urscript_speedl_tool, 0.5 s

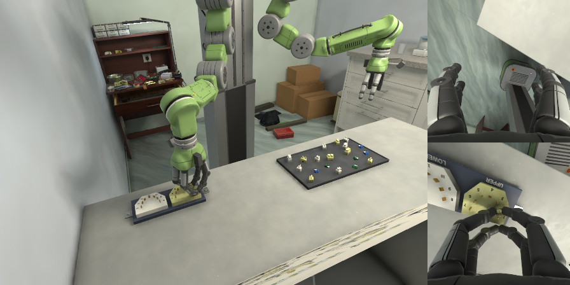R -94 460 536, 1 100 1, 74 -1 68, 6, tips 18 -10 146, 18 12 146, -18 6 144, -18 -6 144. L 661 382 1009, 0 100 0, -66 0 -75, 126, tips 18 74 147, 18 -74 147, -18 -74 147, -18 74 147. Base. Camera 504, -4 50 86, 100 7 0

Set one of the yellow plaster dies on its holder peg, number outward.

speedl(in_tool([0.000, 0.000, 0.000, 0.00, 0.00, 0.00]), a=5) # right
rq_move(222) # right
set_thumb([0.000, -0.031, 0.010]) # right
set_index([0.000, 0.040, 0.015]) # right
set_middle([0.000, 0.030, 0.011]) # right
set_ring([0.000, -0.029, 0.012]) # right
speedl(in_tool([0.000, 0.000, 0.000, 0.00, 0.00, 0.00]), a=5) # left
rq_move(0) # left
set_thumb([0.000, 0.000, 0.000]) # left
set_index([0.000, 0.000, 0.000]) # left
set_middle([0.000, 0.000, 0.000]) # left
set_ring([0.000, 0.000, 0.000]) # left
set_base([0.000, 0.000, 0.000])
